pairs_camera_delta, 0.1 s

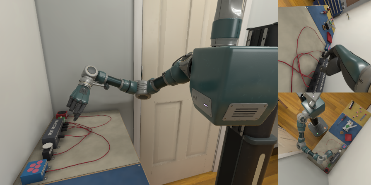R -285 108 644, -42 90 5, 34 21 -92, 14, tips 15 26 124, 15 68 125, 6 43 74, -10 40 66, -21 39 59. Base. Camera 383, 1 -96 -28

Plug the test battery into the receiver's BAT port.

done
